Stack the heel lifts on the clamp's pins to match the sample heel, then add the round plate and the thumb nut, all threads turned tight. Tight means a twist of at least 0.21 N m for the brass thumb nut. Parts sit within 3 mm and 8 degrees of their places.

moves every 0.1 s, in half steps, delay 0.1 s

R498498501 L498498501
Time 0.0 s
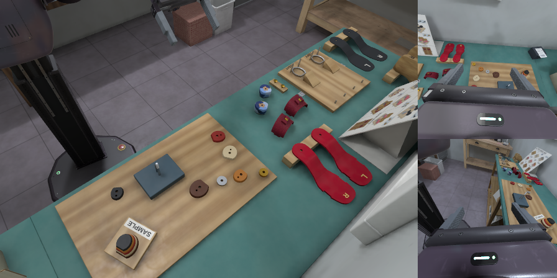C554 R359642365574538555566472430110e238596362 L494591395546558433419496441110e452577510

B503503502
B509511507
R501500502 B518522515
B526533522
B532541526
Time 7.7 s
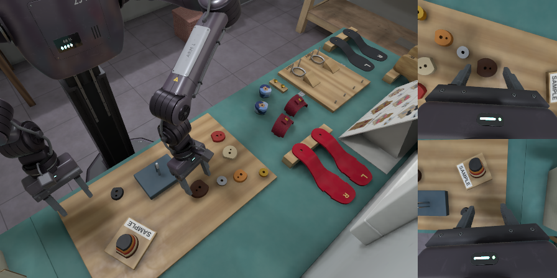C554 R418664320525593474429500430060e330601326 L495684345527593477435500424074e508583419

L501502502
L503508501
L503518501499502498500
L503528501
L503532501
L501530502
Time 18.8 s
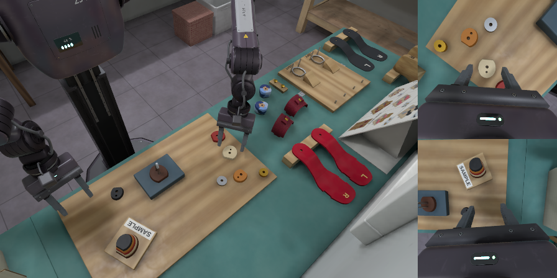C554 R419664321525593474429500430060e330601326 L521685379490594468404499528066e523584468

hold
L498502501
L497508499499502498500
L497518499
L497526499500502500500
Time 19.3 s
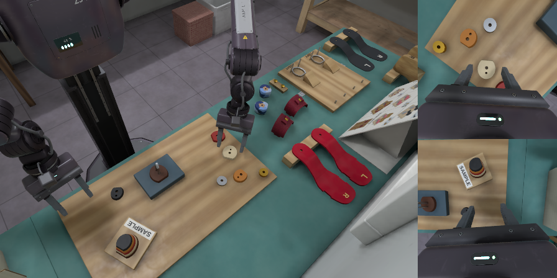C554 R419664321525593474429500430060e330601326 L520687379490594467404500529066e523585467

L498530501500502500500
L498530501
L498522501
L498510501499500498472
hold
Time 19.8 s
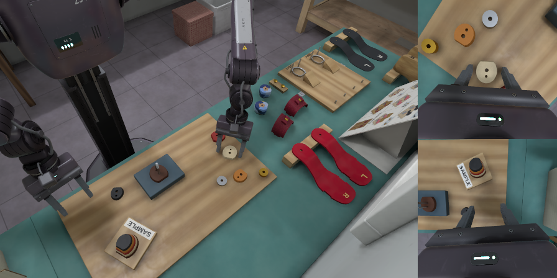C554 R419664321525593474429500430060e330601326 L520694378490594467404500530066e523588465

hold
hold
hold
hold
hold
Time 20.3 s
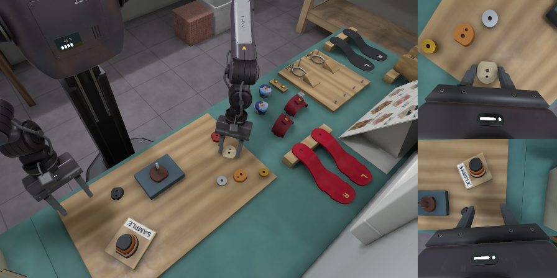C554 R419664321525593474429500430060e330601326 L520694378491594467404501530050e523588465

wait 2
L499490503
L498478501
L493454499500498500500
L484428494500492500500
L462412485500480500500e497466504
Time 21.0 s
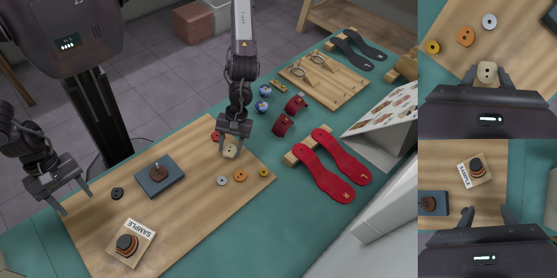C554 R419664321525593474429500430060e330601326 L519686378491594467404501528050e523584468

L434408473500466500500
L405422463503454501500
L385440452503444501500
L376466448500440500500
L372488447500440500500e468484352
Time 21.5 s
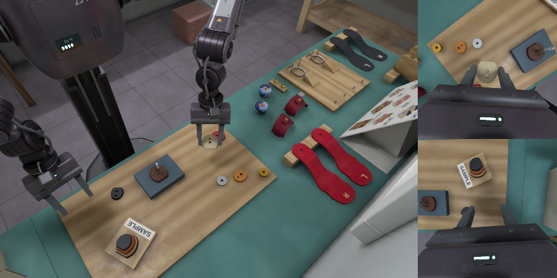C554 R419664321525593474429500430060e330602326 L493666367506594467401501483050e521577452

L375498450500440500500e447486339
L384498455498442501500e428494346
L405502467498452501500e425488378
L433506479498466501500e431476413
L464510490500480500500e452478450
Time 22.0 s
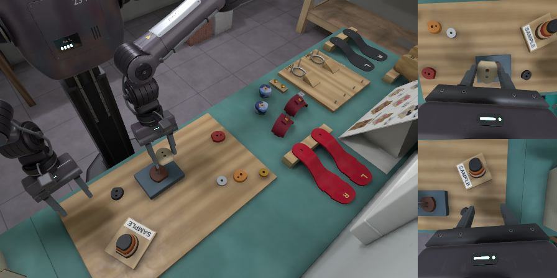C554 R418664320525593474429500430060e330601326 L467666356520594473418501442050e504572416

L488510499500490500500e476488478
L499506503e492496493
Le499500498
hold
hold
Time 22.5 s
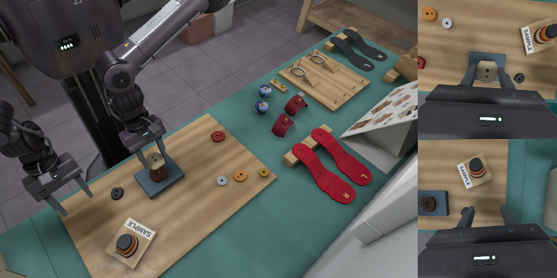C554 R419664321525593474429500430060e330601326 L464668355522594474422501437050e501571414

hold
hold
hold
hold
L502500504
L503500505
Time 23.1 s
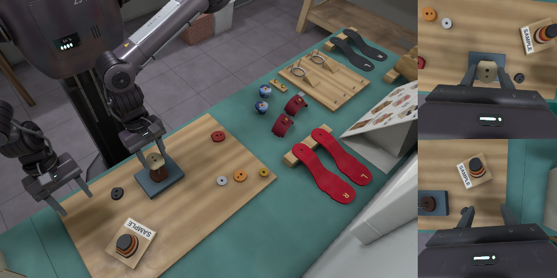C554 R419664321525593474429500430060e330601326 L464668355522594474422501437050e501571414

hold
hold
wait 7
L501502502500502500500
L501506502
L501508502
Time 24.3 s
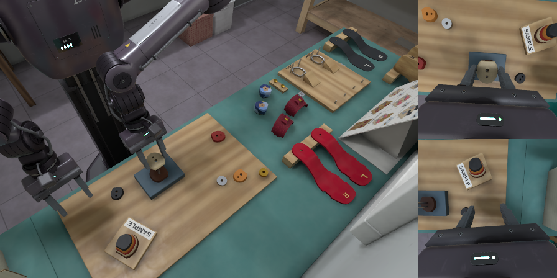C554 R418664321525593474429500430060e330601326 L464669355522594474422501438050e501571414

L499510503
L499510503
L499510503
L502510504498502501500
L502510504
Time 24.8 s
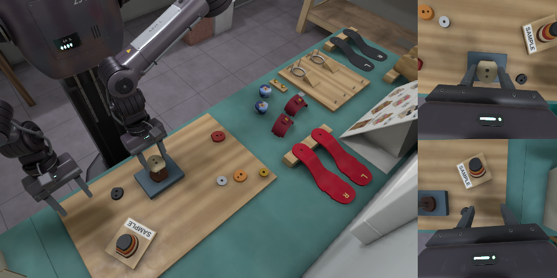C554 R418664320525593474429500430060e330601326 L464672355521594474422501438050e501573413

L500510504
L499510503
L499510503
L501508502
L501508502
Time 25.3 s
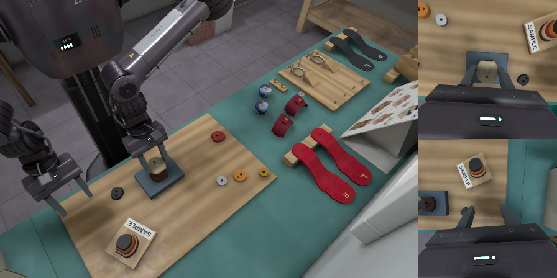C554 R418664320525593474429500430060e330601326 L464675355521594474421500438050e501575413

L499510503
L500510504
L500510504
L501510502
L501510502
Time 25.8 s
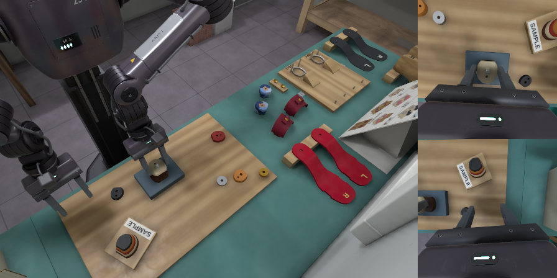C554 R418664321525593474429500430060e330601326 L464679355521594474421500438050e501577412

L499510503
L499510503
L500510504
L500510504
L501510502
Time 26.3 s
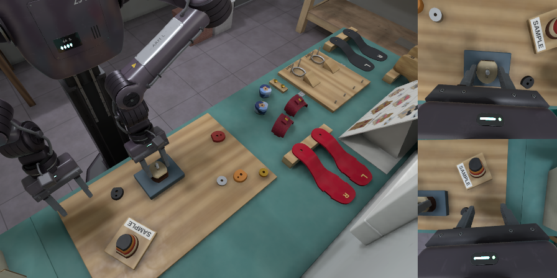C554 R418664320525593474429500430060e330601326 L464682355521594474421500438050e501579411

L501510502
L499508503
L499508503
L502510504
L502508504
